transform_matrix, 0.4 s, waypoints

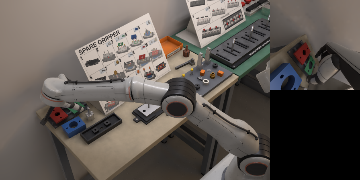R 741 321 41, 6 -54 -84, 100 10 1, 62, tips 21 10 177, 21 123 178, 9 62 105, -14 57 94, -31 55 85. Base. Camera -169 690 942, 58 -46 -67, -65 -76 -4
matrix: -0.077 0.995 0.058 0.741 0.833 0.096 -0.544 0.321 -0.547 0.006 -0.837 0.041; gripper: 0.062; thumb: 0.021 0.010 0.177; index: 0.021 0.123 0.178; middle: 0.009 0.062 0.105; ring: -0.014 0.057 0.094; little: -0.031 0.055 0.085
base: 0.000 0.000 0.000

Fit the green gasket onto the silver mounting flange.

matrix: -0.078 0.995 0.058 0.741 0.833 0.097 -0.544 0.320 -0.547 0.006 -0.837 0.026; gripper: 0.061; thumb: 0.021 0.009 0.177; little: -0.030 0.056 0.085
